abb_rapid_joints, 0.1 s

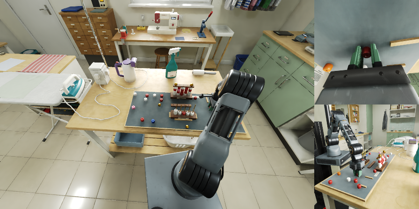R joints 39 41 94 0 45 -116, 446 -313 29, 0 0 -100, 97 -23 0, 22. Torso joints 510. Base. Camera 15 154 672, 63 -10 -77, -16 -99 0
MoveAbsJ [39.1,40.8,93.7,0.0,45.4,-116.0], vmax, fine, tool0;
g_MoveTo 22.4;
Set_torso [509.6];
Set_base [0.0,0.0,0.0];

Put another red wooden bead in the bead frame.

MoveAbsJ [39.1,40.6,93.8,0.0,45.5,-116.0], vmax, fine, tool0;
g_MoveTo 0.0;
Set_base [0.1,0.0,0.0];
